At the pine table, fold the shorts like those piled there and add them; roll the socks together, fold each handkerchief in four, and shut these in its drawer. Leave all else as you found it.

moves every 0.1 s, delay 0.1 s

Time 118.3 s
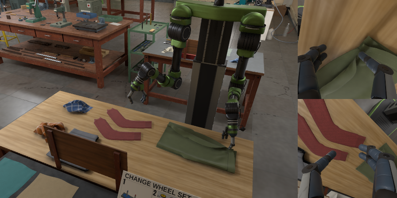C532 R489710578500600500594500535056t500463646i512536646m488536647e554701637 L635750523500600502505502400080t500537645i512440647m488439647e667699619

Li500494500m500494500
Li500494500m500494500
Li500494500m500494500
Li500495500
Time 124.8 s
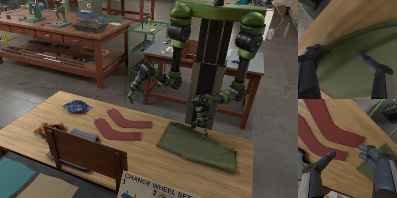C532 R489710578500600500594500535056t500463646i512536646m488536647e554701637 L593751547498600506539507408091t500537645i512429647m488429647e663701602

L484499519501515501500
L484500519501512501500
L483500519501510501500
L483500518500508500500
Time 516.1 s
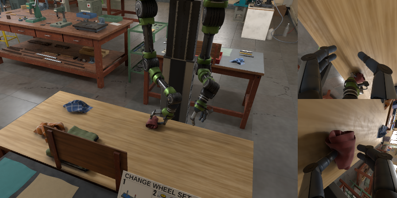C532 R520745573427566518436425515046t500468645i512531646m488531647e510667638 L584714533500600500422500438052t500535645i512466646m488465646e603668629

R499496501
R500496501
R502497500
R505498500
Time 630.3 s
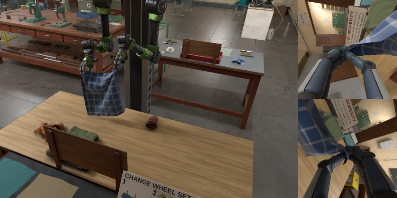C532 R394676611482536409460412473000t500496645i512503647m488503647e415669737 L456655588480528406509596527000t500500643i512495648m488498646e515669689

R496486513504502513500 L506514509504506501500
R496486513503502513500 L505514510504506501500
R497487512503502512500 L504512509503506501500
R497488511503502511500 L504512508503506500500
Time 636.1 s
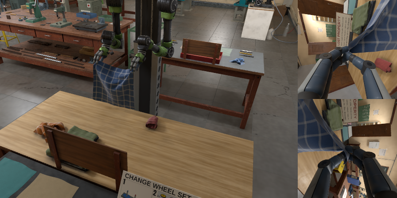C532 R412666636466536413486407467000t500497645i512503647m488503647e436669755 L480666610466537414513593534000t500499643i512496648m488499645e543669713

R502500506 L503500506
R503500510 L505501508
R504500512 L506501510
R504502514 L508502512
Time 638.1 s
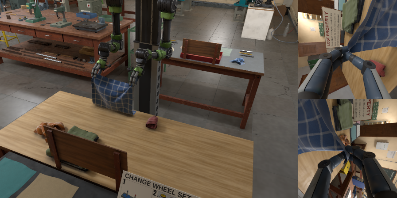C532 R407692626467546417483411457000t500497645i512503647m488503647e436669748 L478692598468546417517589543000t500499643i512496648m488499645e539669707

R491517477 L491517477
R491517476502500499500 L491517476502500499500
R491517476502500499500 L492517476502500499500
R491518476502500499500 L491518476502500499500
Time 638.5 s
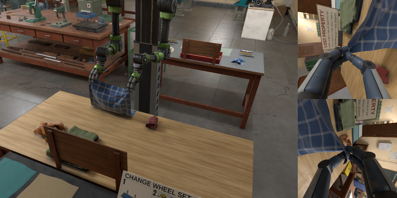C532 R404698617468548418482412455000t500497645i512503647m488503647e434669739 L475698589468548418518588545000t500498643i512496648m488499645e534669700

R491518476502500499500 L491518476502500500500
R491518477502500499500 L491518476502500500500
R491518477 L491518477502500500500
R491518477502500500500 L491518477502500499500
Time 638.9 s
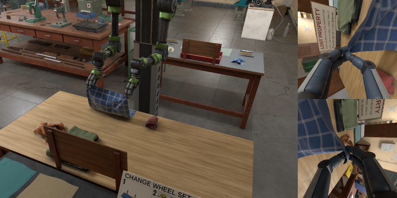C532 R401705608468550420481413453000t500497645i512503647m488503647e432668730 L471705580469550419518586547000t500498643i512496648m488499645e530668692

R491518477 L491518477
R491517476502500499500 L491517476501500499500
R491517476 L491517476
R491516475502500499500 L491516476502500500500
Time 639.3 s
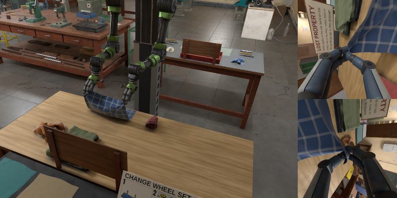C532 R397711600468552421481415452000t500497645i512503647m488503647e430666720 L468711572469552420519586548000t500498643i512496648m488499645e525666683

R491516476 L491516476
R491515475 L491515475502500500500
R491515475501499500500 L491515475
R490513475 L491513475501500499500
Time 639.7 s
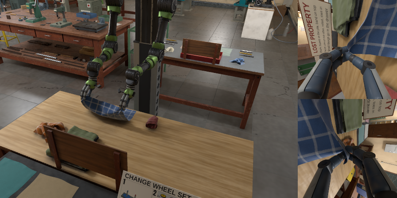C532 R394717590469553421481415451000t500497645i512503647m488503647e427662710 L464717563469553421519585550000t500498643i512496648m488499645e520662673

R490512476 L491511476
R491510478 L492509477
R492508480 L492508479
R493506482 L493507482
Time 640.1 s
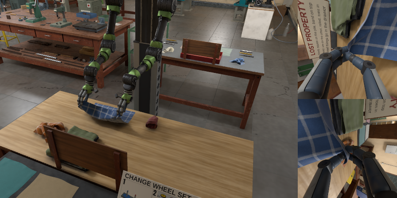C532 R390722582469553421481415450000t500497644i512503647m488503647e424656699 L461722554470554421519584550000t500498643i512496648m488499645e515656664

R494505484 L494506485
R495504487 L495504487
R496503489 L496503489
R497502492 L497502492
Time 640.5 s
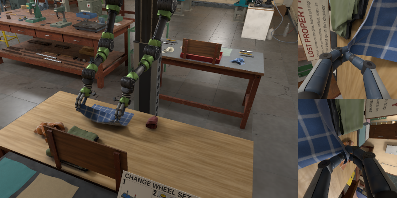C532 R388724577469553421481415450000t500497645i512503647m488503647e422651692 L459724549470554421519584550000t500498643i512496648m488499645e512651656

R498501494 L498501494
hold
R500499499
hold
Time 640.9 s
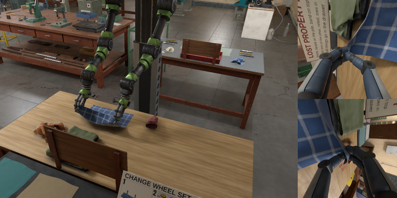C532 R387724575469554421481416450000t500497645i512503647m488503647e421649689 L458724547470554421520584550000t500498643i512496648m488499645e510648654

hold
hold
hold
R501497504 L501498503
R501496506501500500500 L501496505
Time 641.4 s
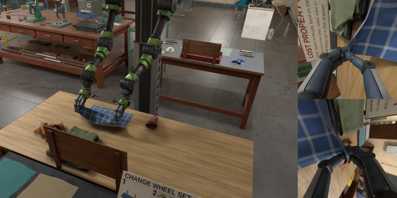C532 R387724575469553421481416450000t500497645i512503647m488503647e421649689 L458724547470554421520584550000t500498643i512496648m488499645e510649654

R502493509 L502493509501500500500
R502491512501500499500 L503491512
R503489516502500499500 L504489516502500499500
R504489520 L505488519
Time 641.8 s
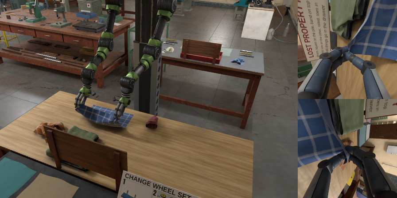C532 R388722578470555422480417449000t500497644i512503647m488503647e422653694 L459722550470555422520583552000t500498643i512496648m488499645e512652658

R505489522502500499500 L506488522502500499500
R506490525503500499500 L508491525502500499500
R507493526503500499500 L508494526503500499500
R509497527504500499500 L509497527504500499500
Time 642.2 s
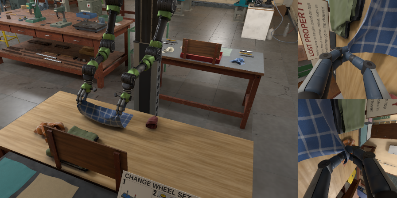C532 R390719586470558424479419446000t500497644i512503647m488503647e424658702 L461719558471558424521582554000t500498643i512496648m488499645e516658666

R510500527504500498500 L509499526505500498500
R510501526505500498500 L510501526505500498500
R510502526505500498500 L510502526505500498500
R510503526505500499500 L510504527505500498500
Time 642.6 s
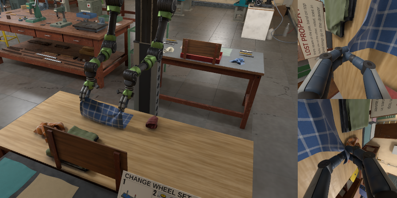C532 R394719595472563427477422441000t500497644i512503647m488503647e426662709 L465719567472563428523578559000t500498643i512496648m488499645e519661672

R510504526505500498500 L510504526505500498500
R510506526506500498500 L509506526506500498500
R509509525506500498500 L509509525506500498500
R508512523506500498500 L508512523506500498500
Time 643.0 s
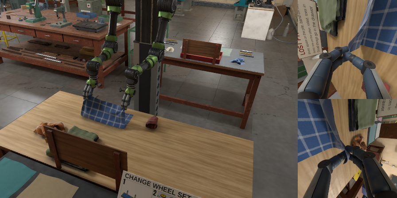C532 R397721604473568432475427436000t500497644i512503647m488503647e428664715 L468721576474568432525573564000t500498643i512496648m488499645e522664678

R508515522506500498500 L509515522506500498500
R508516521507500497500 L508516520506500497500
R508517520507500497500 L508517520507500497500
R507517520507500497500 L508517520507500497500
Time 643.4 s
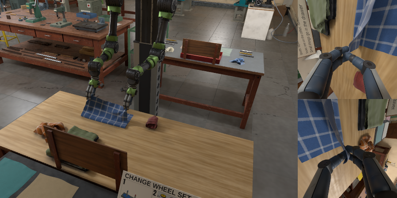C532 R400727611476574437473433431000t500498644i512503647m488503647e429665718 L471727583476574437527567569000t500498642i512496648m488499645e523665681

R507517518507500498500 L507517519507500498500
R506516517506500498500 L506516516506500498500
R505515514505500498500 L505515514505500498500
R504513512504500498500 L504513511504500498500
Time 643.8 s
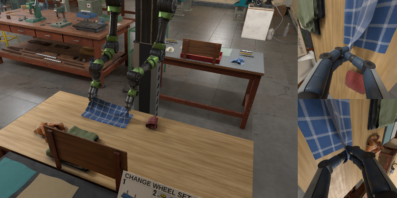C532 R402733617478579443471439426000t500498644i512503647m488503647e429665719 L473733589478579443529561574000t500498642i512496648m488500645e524665682

R503510509504500499500 L503509509503500499500
R502507506 L502506506503500499500
R502503503 L502504504
R501501502
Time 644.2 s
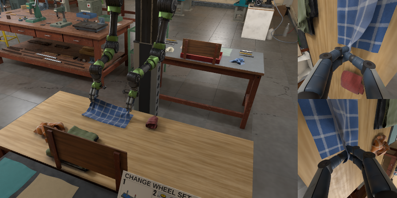C532 R403736619479581446471442424000t500498644i512503647m488503647e429665719 L474736591479581446530558576000t500498642i512496648m488500645e524665682

hold
hold
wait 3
L500499500
hold
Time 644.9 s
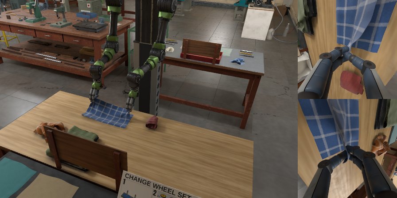C532 R403737619479581446471442424000t500498644i512503647m488503647e429665719 L474737591479582446530558576000t500498642i512496648m488500645e524665682

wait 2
R501501502 L501501503
R501503504 L501503505
R502507506501500499500 L502506508
R502509508 L503508510
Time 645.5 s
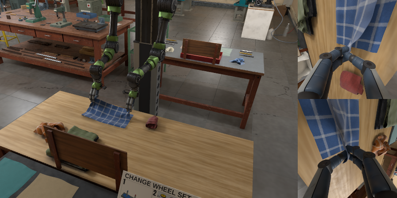C532 R403737620479581446471442424000t500498644i512503647m488503647e429666720 L474737592479582446530558576000t500498642i512496648m488500645e524665682

R502511509 L503511511501500500500
R502512509501500500500 L503512512
R501513508 L503513511
R501513507 L503514511
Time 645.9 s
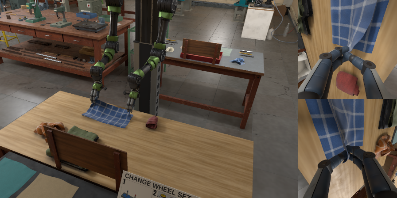C532 R404742623479582447470443424000t500498644i512503647m488503647e430666721 L475741596479582447530557576000t500498642i512496648m488500645e525666685

R501514508 L503514511
R502514508 L503514511
R501514507 L502514510
R501513506 L502513509
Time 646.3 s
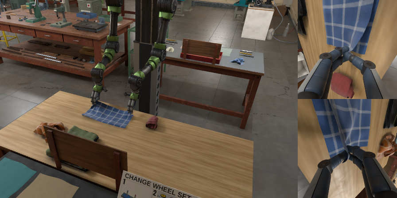C532 R404747625479582447470443423000t500498644i512503647m488503647e430666722 L476747599479582447530557576000t500498642i512496648m488500645e526667686

R501510505 L502511507
R501508504 L501508505
L501504503
hold
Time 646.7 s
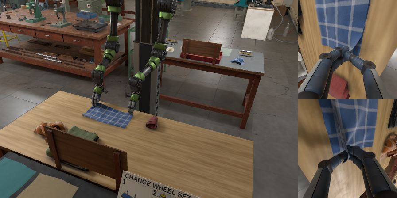C532 R404750626479582447470443423000t500498644i512503647m488503647e430666722 L477750601479582447530557576000t500498642i512496648m488500645e526667687

hold
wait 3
R500498500t500524484i500479487m500477486 L500499500t500480486i500524486m500516490
R499498499t500511492i500491493m500490493 L499498499t500494495i500511493m500505496
R499497498t500491499i500509498m500509498 L499497498t500514501i500492498m500488500
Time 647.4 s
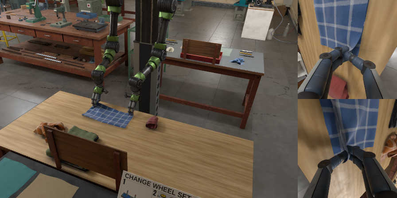C532 R404750626479582447470443423000t500498644i512504647m488504647e430666722 L477751601479582447530557577000t500498642i512496648m488499645e526667687

R499497497t500481501i500515499m500517499 L499497498t500523503i500486499m500480502
R499497497t500478503i500518501m500518500 L499497497t500526504i500482499
R499497497 L499497497t500519503i500485500
R499497498t500495501i500506501m500505501 L499496497t500506501i500493500
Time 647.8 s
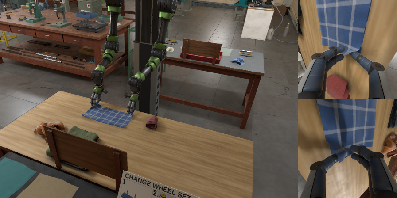C532 R404750625479582447470443423025t500478645i512520646m488520646e429666721 L476750600479582447530557577025t500523645i512481646m488481647e526666686

R499496498i500501500 L499497498
Lt500498500i500501500
hold
R500499502 L502499502
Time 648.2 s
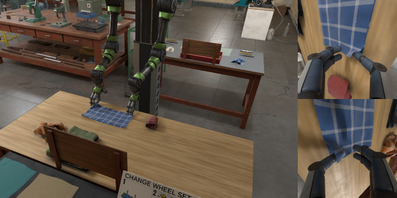C532 R403749624479582447470443423027t500478645i512521647m488521647e429666720 L476749599479582447530557577026t500523645i512479646m488479647e526666685

R500499505 L503499504
R500500509 L506499506
R500499512 L508499508
R499499515 L511498511
